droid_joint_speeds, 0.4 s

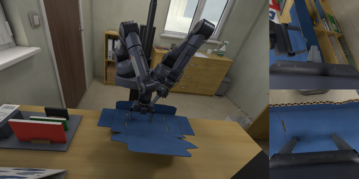R joints -24 58 -8 86 -17 44 33, 508 -33 15, 1 0 -100, 0 100 0, 110. L joints -7 38 -3 135 -34 -27 88, 407 46 63, 46 -54 -71, -61 38 -69, 0. Torso joints 484. Base. Camera 1058 -146 560, -85 8 -53, 2 99 12

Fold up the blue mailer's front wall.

[0.00, 0.00, 0.00, 0.00, 0.00, 0.00, 0.00, 0.00, 0.18, 0.13, 0.12, -0.32, -0.27, 0.15, 0.17, 1.00, 0.002, 0.000, 0.000, 0.000]
